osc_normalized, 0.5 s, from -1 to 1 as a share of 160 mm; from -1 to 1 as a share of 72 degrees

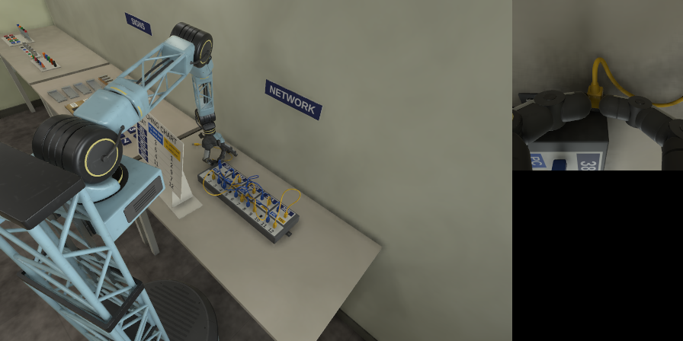R 737 48 19, -5 -23 -97, 94 -34 4, 7, tips 0 -18 159, 30 107 169, 0 12 161, -30 107 170. Base. Camera -250 -558 1050, 68 26 -69, 41 -91 6

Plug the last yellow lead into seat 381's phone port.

[0.000, 0.000, 0.000, 0.000, 0.000, 0.000, 1.00, 0.000, 0.007, -0.005, 0.000, -0.032, 0.018, 0.000, -0.007, -0.007, 0.000, -0.016, 0.009, 0.000, 0.000, 0.000]
